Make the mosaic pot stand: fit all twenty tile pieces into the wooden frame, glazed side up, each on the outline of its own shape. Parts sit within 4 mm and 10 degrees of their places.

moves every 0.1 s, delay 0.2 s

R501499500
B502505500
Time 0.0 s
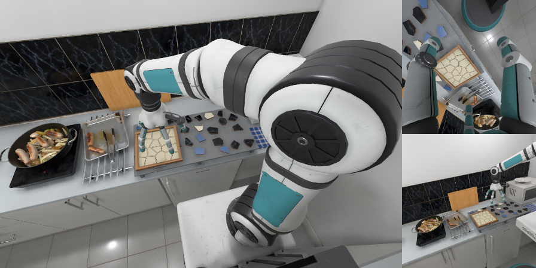C555 R462632341500600500403500477158t500410647i585472647m553573647r447573647l415472647e531533275

B508517500
B515530500
B519538500
R496501501 B518537500
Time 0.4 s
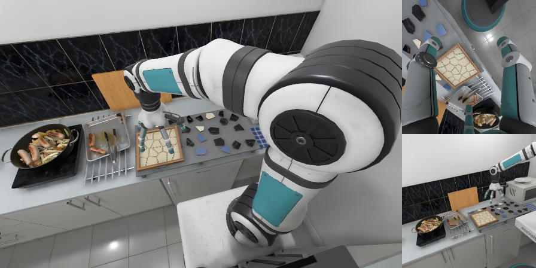C555 R461632341500600500403500476158t500410647i585472647m553573647r447573647l415472647e529533276

B513526500
B505511500
hold
hold
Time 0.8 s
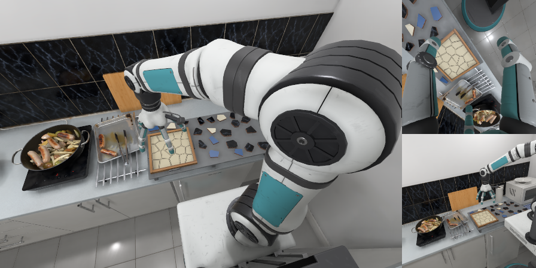C555 R464632341501600500403501477158t500410647i585472647m553573647r447573647l415472647e534532274

R500500499
hold
hold
hold
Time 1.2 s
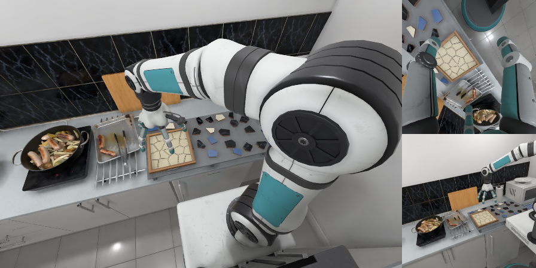C555 R462632341500600500403500477158t500410647i585472647m553573647r447573647l415472647e530533276

hold
hold
hold
hold
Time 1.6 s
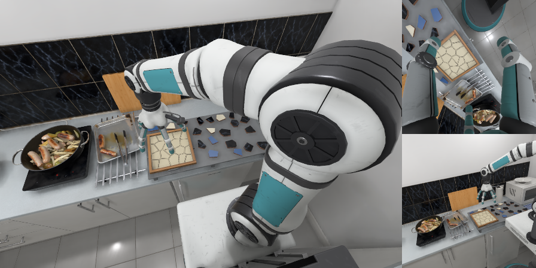C555 R462632341500600500403500477158t500410647i585472647m553573647r447573647l415472647e531533275

Ri505498498l495498498
Ri514496493l486496493
Ri518494490l482494490
Ri520494486l480494486
Ri515495488l485495488
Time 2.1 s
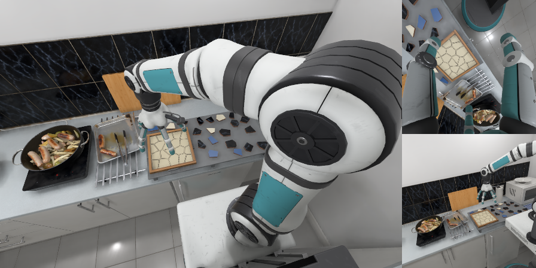C555 R462632341500600500403500476158t500410647i598468641m553573647r447573647l402468641e531533275

hold
hold
hold
R503501502500497500500t500502500m499498500r501498500
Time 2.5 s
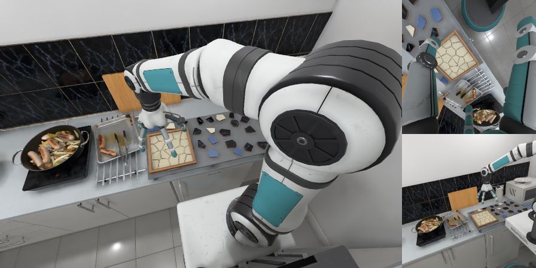C555 R462632341500600500403500477158t500410647i612464630m553573647r447573647l388464630e531533275

R505503506500494500500t500505500m497496500r503496500
R508511513500489500500t500508500m495493500r505493500
R510520520500484500500t500510500m494492500r506492500
R511529525500482500500t500510500m494492500r506492500
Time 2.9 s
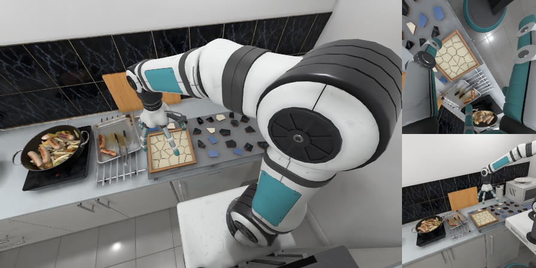C555 R464635344500600500405500468152t500416647i612463629m549568647r451568647l388463629e530533277

R510534528500481501500t500508500m494492500r506492500
R509540530501481501500t500506500m494492500r506492500
R509545531501481500500t500505500m494491500r506491500
R509550533501481500500t500506500m498497500r502497500
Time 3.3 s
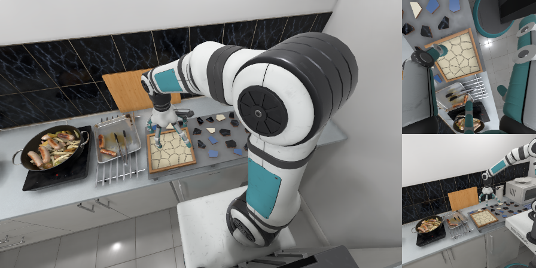C555 R467649356500600499418499443127t500427647i612463629m542558647r458558647l388463629e523536287

R509552534501481500500t500507500m498497500r502497500
R509550531501482500500t500501500
R509545527501485500500t500509500i497501503m491488499r509488499l503501503
R507533519501490500500t500499500i501500500m499499500r501499500l499500500
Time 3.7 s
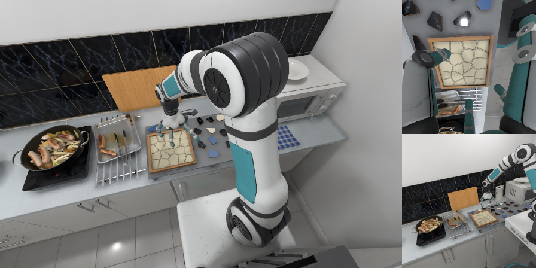C555 R471671370500600499437499422115t500434647i612463629m538553647r462553647l388463629e514544304

R504520512501494501500t500501500m501501500r499501500
R503508505501497501500t500500499m503504500
hold
R501499499t500501500
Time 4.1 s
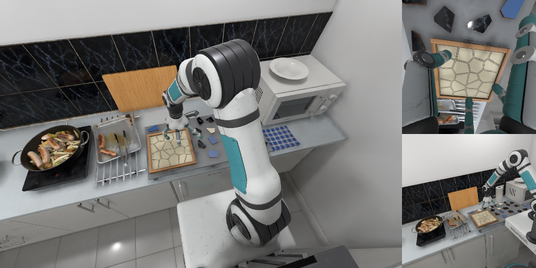C555 R473682376500600499446499416109t500436647i613463629m537550647r463550647l387463629e512549312

hold
hold
hold
R502498499
R502498498
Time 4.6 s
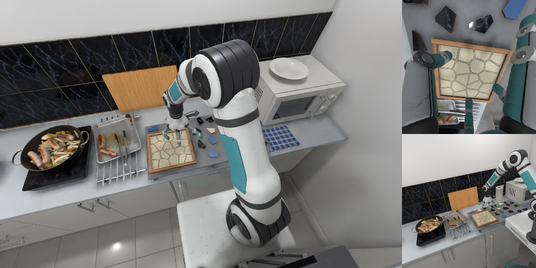C555 R472682376500600500446500416110t500437647i613463629m537551647r463551647l387463629e511549312

hold
hold
hold
R508499503500498500500t500503500m498497500r502498500
R517499509500496500500t500506500m496495500r504495500
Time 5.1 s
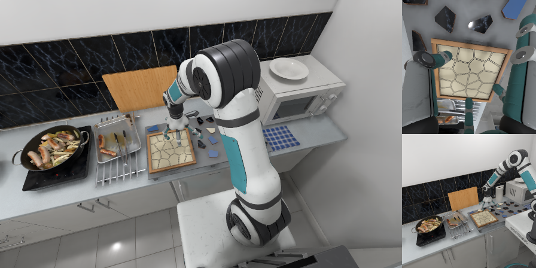C555 R473681376500600500446500416110t500437647i613463629m537551647r463551647l387463629e512549312

R531499517500494500500t500509500m494492500r506492500
R542499524500491500500t500511500m494491500r507491500
R548499529500489500500t500511500m493491500r507491500
R550500530501488500500t500511500m493491500r507491500
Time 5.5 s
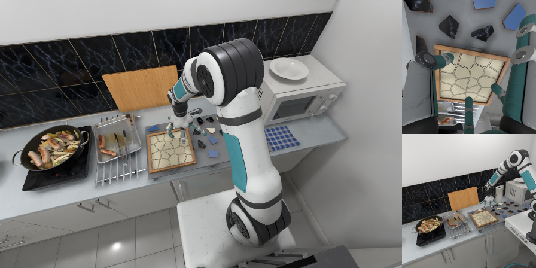C555 R482681381500600500453500412095t500445647i613463629m533545647r467545647l387463629e516549315

R550504530501488499500t500511500m493491500r507491500
R549510529501488499500t500511500m493490500r507490500
R545522526500489500500t500511500m493490500r507490500
R539531523500491500500t500506500m497495500r503495500
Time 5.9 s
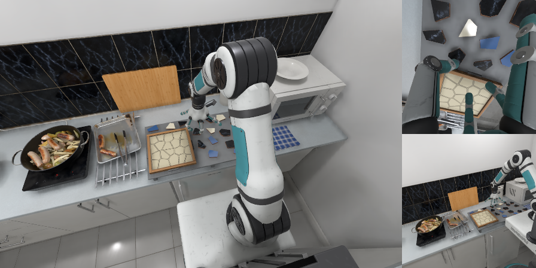C555 R502683394500600500469500405067t500459647i613463629m524534647r476534647l387463629e524552323

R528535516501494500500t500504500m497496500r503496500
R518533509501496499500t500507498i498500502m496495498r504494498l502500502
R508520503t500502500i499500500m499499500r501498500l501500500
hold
